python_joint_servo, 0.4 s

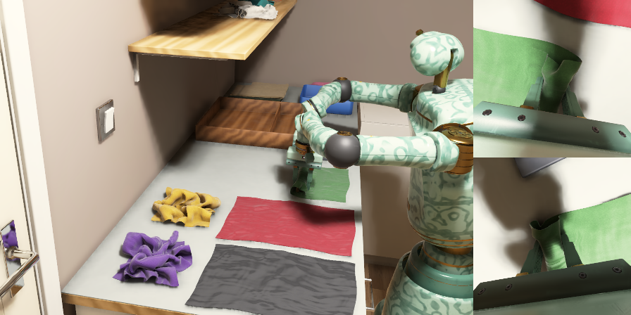R joints 103 25 -89 103 121 -109 26, 508 -74 18, 4 -1 -100, -100 5 -4, 33. L joints 109 25 -98 101 121 -100 14, 514 76 15, 3 0 -100, 100 -4 3, 32. Torso joints 193. Base. Camera 466 1579 740, 16 -91 -39, -98 -19 3
right.servo_j([1.796, 0.437, -1.561, 1.792, 2.105, -1.908, 0.451])
right.gripper.move(0.033)
left.servo_j([1.907, 0.433, -1.707, 1.761, 2.120, -1.738, 0.246])
left.gripper.move(0.032)
torso.move(0.193)
base.move(0.000, 0.000, 0.000)

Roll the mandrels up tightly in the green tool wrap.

right.servo_j([1.801, 0.458, -1.574, 1.905, 1.957, -1.883, 0.540])
right.gripper.move(0.030)
left.servo_j([1.918, 0.464, -1.713, 1.887, 1.955, -1.697, 0.332])
left.gripper.move(0.029)
